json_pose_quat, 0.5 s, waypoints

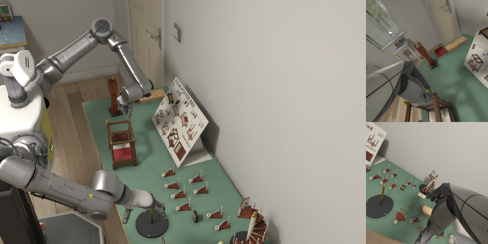R 439 -476 310, 0 0 -100, 100 0 0, 104, tips 9 -10 133, 25 112 135, 7 113 135, -11 113 131. L 481 222 211, 0 0 -100, 27 -96 0, 0, tips 17 -39 134, 17 -64 136, 7 -47 74, -11 -45 66. Base. Camera 346 -1270 1376, 21 75 -63, 97 -25 3
{"right": {"position": [0.439, -0.476, 0.310], "rotation": [0.002, -0.707, -0.707, 0.000], "gripper": 0.104, "thumb": [0.009, -0.010, 0.133], "index": [0.025, 0.112, 0.135], "middle": [0.007, 0.113, 0.135], "ring": [-0.011, 0.113, 0.131]}, "left": {"position": [0.481, 0.222, 0.211], "rotation": [0.000, 0.991, 0.134, 0.000], "gripper": 0.000, "thumb": [0.017, -0.039, 0.134], "index": [0.017, -0.064, 0.136], "middle": [0.007, -0.047, 0.074], "ring": [-0.011, -0.045, 0.066]}, "base": [0.000, 0.000, 0.000]}

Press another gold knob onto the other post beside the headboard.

{"left": {"position": [0.481, 0.220, 0.210], "rotation": [-0.019, 0.991, 0.134, -0.005], "thumb": [0.018, -0.045, 0.133], "index": [0.018, -0.059, 0.134], "middle": [0.007, -0.047, 0.075], "ring": [-0.011, -0.044, 0.066]}}
